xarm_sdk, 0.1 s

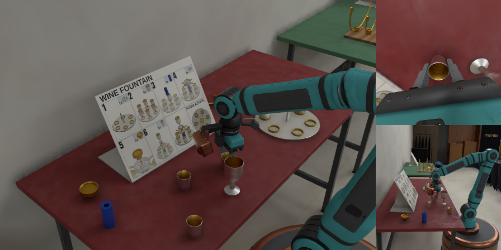R 386 -139 33, 0 0 -100, -64 77 0, 42. Camera 214 928 899, 23 -80 -56, -96 -27 -1
arm.set_servo_cartesian([386.2, -139.2, 33.0, 179.9, 0.0, -140.1])
arm.set_gripper_position(328)

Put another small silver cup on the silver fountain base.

arm.set_servo_cartesian([386.2, -139.6, 46.0, 180.0, 0.0, -140.1])
arm.set_gripper_position(221)
